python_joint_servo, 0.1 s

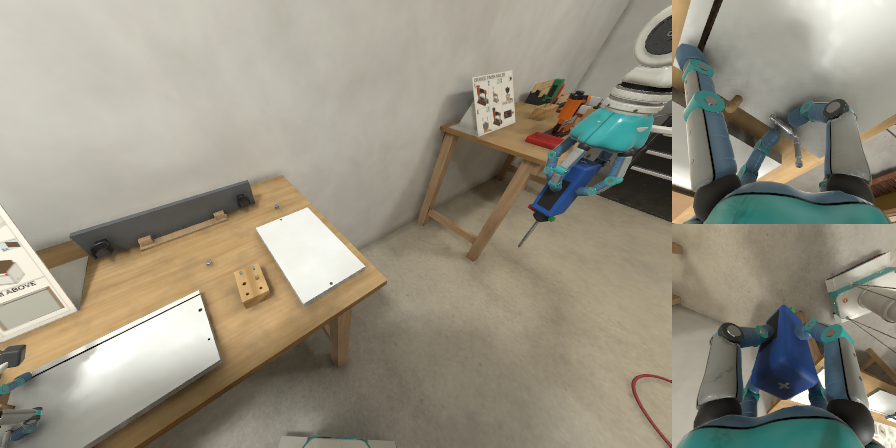R joints 53 54 -54 67 75 -82 -90, 536 -417 257, 1 0 -100, -33 94 0, 34, tips 0 -23 121, 23 0 121, 0 25 122, -24 0 122. L joints -7 68 -51 95 -134 41 -22, 173 493 15, 1 2 -100, 55 -84 -1, 17, tips 0 15 111, 92 0 112, 0 -15 111, -94 0 110. Torso joints 679. Base. Head 2 42. Camera 160 3 480, 74 3 -67, 3 -100 0
right.servo_j([0.917, 0.950, -0.936, 1.172, 1.313, -1.429, -1.571])
right.gripper.move(0.034)
right.move_thumb(0.000, -0.023, 0.121)
right.move_index(0.023, 0.000, 0.121)
right.move_middle(0.000, 0.025, 0.122)
right.move_ring(-0.024, 0.000, 0.122)
left.servo_j([-0.117, 1.186, -0.896, 1.660, -2.347, 0.719, -0.389])
left.gripper.move(0.017)
left.move_thumb(0.000, 0.015, 0.111)
left.move_index(0.092, 0.000, 0.112)
left.move_middle(0.000, -0.015, 0.111)
left.move_ring(-0.094, 0.000, 0.110)
torso.move(0.679)
base.move(0.000, 0.000, 0.000)
head.move(0.034, 0.733)

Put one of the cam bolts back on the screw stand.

right.servo_j([0.918, 0.952, -0.935, 1.176, 1.313, -1.431, -1.568])
right.gripper.move(0.020)
right.move_thumb(0.000, 0.015, 0.092)
right.move_index(-0.024, -0.001, 0.069)
right.move_middle(0.002, -0.024, 0.077)
right.move_ring(0.024, -0.001, 0.076)
left.servo_j([-0.118, 1.185, -0.897, 1.658, -2.347, 0.718, -0.390])
left.gripper.move(0.011)
left.move_thumb(0.000, 0.010, 0.111)
left.move_index(0.096, 0.000, 0.109)
left.move_middle(0.000, -0.010, 0.111)
left.move_ring(-0.096, 0.000, 0.108)
